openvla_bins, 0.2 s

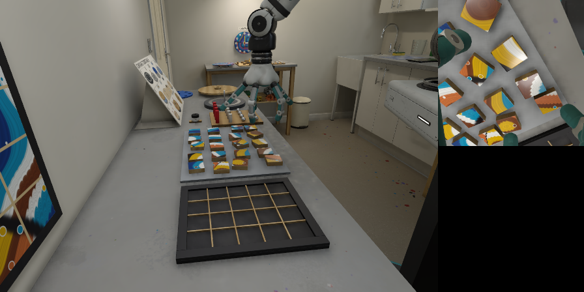R 129 -106 800, 4 91 41, 15 40 -90, 116, tips 0 -70 147, 113 -37 129, 38 52 147, -38 52 147, -113 -37 129. Camera 364, -4 -91 -41

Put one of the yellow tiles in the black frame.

128 132 130 128 128 128 160 128 132 128 128 128 128 125 124 128 131 124 128 128 128 128
